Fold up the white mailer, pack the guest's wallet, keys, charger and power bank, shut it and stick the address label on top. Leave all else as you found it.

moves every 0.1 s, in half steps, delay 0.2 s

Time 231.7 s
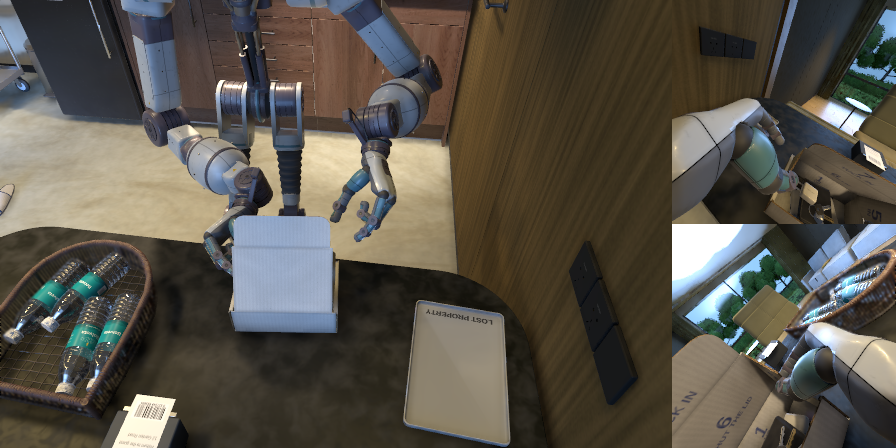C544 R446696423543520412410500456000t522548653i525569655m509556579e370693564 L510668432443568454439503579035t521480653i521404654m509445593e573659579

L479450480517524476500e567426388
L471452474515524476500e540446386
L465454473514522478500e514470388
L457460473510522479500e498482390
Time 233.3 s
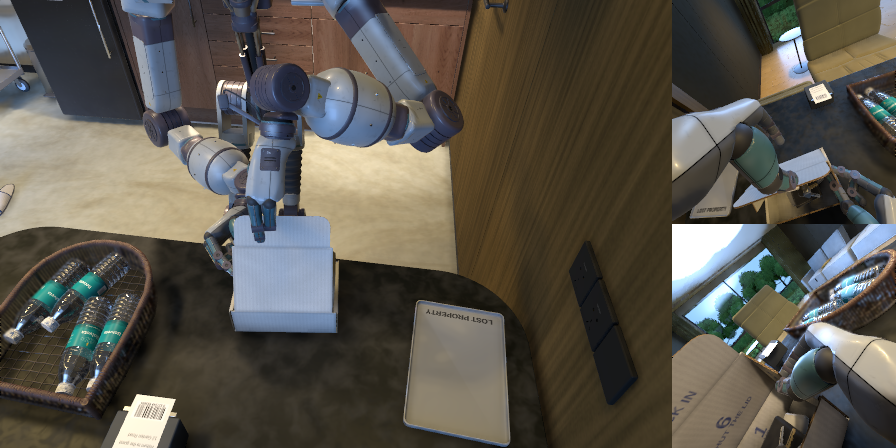C544 R446695423543520412410500456000t522548653i525569655m509556579e370693564 L459652413492599510499490599035t521480653i521404654m509445593e552647489

hold
hold
L504512509
L504526520
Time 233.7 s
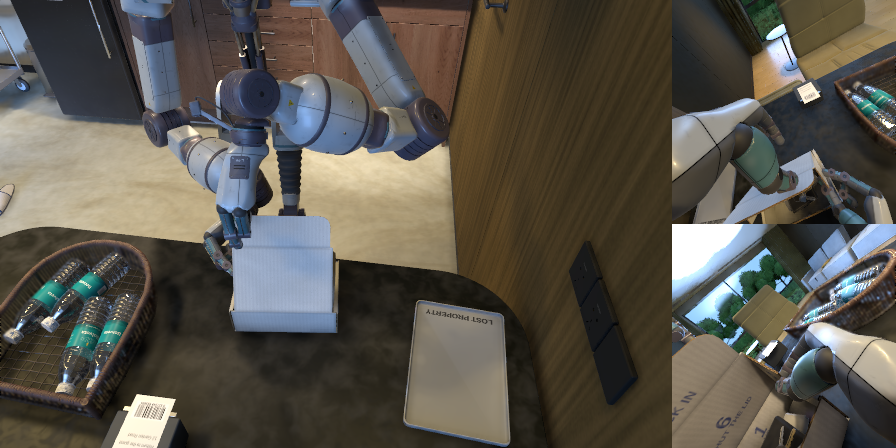C544 R446695423543520412410500456000t522548653i525568655m509556579e370693564 L456652413494599512501489599035t521480653i521404654m509445593e549646486

L505532530498498500500e521510530
L504528534494498501500
L502534534488500503500t500501500
L503544530483500506500
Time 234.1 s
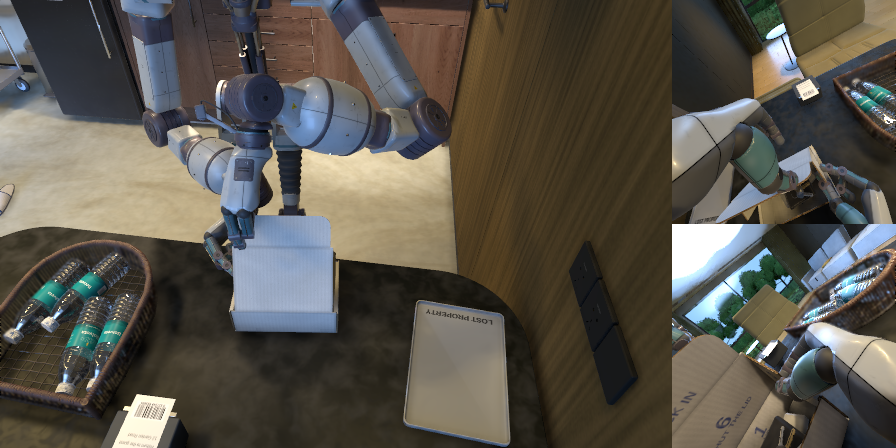C544 R446696423543520412410500456000t522548653i525568655m509556579e370692564 L457658418493599509500491600034t522479653i521404654m509445593e553648492

L509548512476500510500
L516550496470502513500t499503500
L526546488473508514500
L531540485479512515500t498499500i500502500
